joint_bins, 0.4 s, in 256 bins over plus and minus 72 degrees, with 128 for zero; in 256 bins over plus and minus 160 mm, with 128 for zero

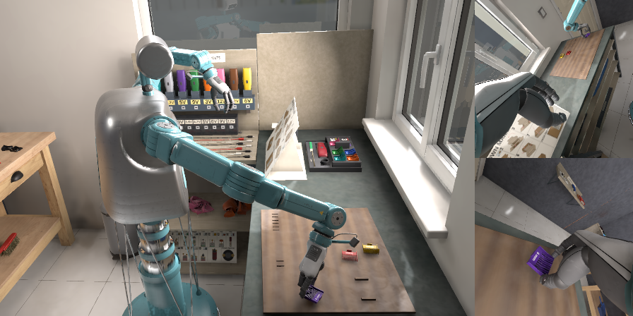R joints 81 61 -108 55 83 -94 141, 362 -602 40, -10 10 -99, -83 -56 3, 27, tips 15 17 124, 15 75 125, 6 44 64. L joints 141 63 -112 132 109 -55 13, 372 159 353, 0 0 -100, -58 82 0, 30, tips 15 -24 125, 21 -69 125, 4 -69 125. Torso joints 324. Base. Camera -78 -1343 878, 29 85 -44, 94 -34 -5

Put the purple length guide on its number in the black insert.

149 132 124 137 112 121 102 32 128 128 128 128 128 128 128 129 128 128 128 128 128 128 128 128 79 128 128 128 128 128 128 128 128 128 129 128 128 128
